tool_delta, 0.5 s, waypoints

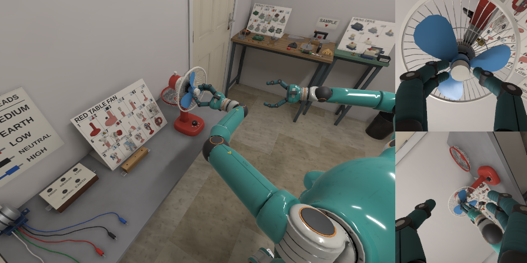R 377 535 805, -88 28 39, -7 74 -67, 90, tips 0 -54 145, 12 53 146, -12 53 147. L 15 526 787, -81 0 59, -54 41 -74, 41, tips 0 29 145, 12 -28 146, -12 -29 146. Base. Camera 796, 2 71 70, 100 -2 0

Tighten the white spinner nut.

R500500500500500500501t500500500i500500500m500500500 L502500500501499367499t500498500i500502500m500501500 B500500500
